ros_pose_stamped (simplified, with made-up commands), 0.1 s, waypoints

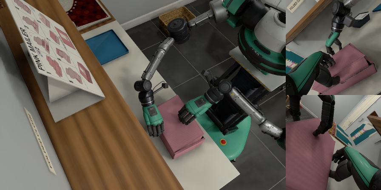R 602 -19 870, 8 20 -98, 13 97 21, 31, tips 15 23 124, 21 70 125, 4 70 125, -13 70 122, -28 72 109. L 464 17 923, 18 -2 -98, -98 10 -18, 43, tips 15 -18 125, 21 -76 125, 4 -76 125, -13 -77 122, -27 -79 110. Base. Camera 893 297 1884, -28 -43 -86, -84 54 1
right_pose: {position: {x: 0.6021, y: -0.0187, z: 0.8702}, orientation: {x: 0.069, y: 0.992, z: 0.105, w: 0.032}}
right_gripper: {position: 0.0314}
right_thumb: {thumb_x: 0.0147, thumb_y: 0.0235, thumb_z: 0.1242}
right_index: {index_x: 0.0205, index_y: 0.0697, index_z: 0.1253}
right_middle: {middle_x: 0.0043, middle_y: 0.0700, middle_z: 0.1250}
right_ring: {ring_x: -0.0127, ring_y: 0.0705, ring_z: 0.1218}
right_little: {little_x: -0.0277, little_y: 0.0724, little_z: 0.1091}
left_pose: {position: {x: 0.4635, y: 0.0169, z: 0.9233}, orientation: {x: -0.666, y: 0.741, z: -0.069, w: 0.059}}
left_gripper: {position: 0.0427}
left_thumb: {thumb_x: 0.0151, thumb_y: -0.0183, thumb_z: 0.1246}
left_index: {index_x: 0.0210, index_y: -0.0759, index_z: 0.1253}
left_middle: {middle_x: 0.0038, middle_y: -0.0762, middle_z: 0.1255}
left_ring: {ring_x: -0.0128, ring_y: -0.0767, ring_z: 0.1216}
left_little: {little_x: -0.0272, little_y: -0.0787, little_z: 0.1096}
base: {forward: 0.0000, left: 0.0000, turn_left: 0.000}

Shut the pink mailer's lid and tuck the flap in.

right_pose: {position: {x: 0.6018, y: -0.0183, z: 0.8699}, orientation: {x: 0.068, y: 0.992, z: 0.105, w: 0.032}}
right_gripper: {position: 0.0318}
right_thumb: {thumb_x: 0.0150, thumb_y: 0.0236, thumb_z: 0.1242}
right_index: {index_x: 0.0208, index_y: 0.0692, index_z: 0.1252}
right_middle: {middle_x: 0.0043, middle_y: 0.0684, middle_z: 0.1248}
right_ring: {ring_x: -0.0130, ring_y: 0.0705, ring_z: 0.1220}
right_little: {little_x: -0.0278, little_y: 0.0725, little_z: 0.1091}
left_pose: {position: {x: 0.4496, y: 0.0224, z: 0.9269}, orientation: {x: -0.666, y: 0.741, z: -0.069, w: 0.059}}
left_gripper: {position: 0.0374}
left_thumb: {thumb_x: 0.0156, thumb_y: -0.0236, thumb_z: 0.1240}
left_index: {index_x: 0.0211, index_y: -0.0765, index_z: 0.1254}
left_middle: {middle_x: 0.0040, middle_y: -0.0751, middle_z: 0.1254}
left_ring: {ring_x: -0.0127, ring_y: -0.0768, ring_z: 0.1216}
left_little: {little_x: -0.0272, little_y: -0.0789, little_z: 0.1096}
base: {forward: -0.0002, left: -0.0010, turn_left: 0.001}
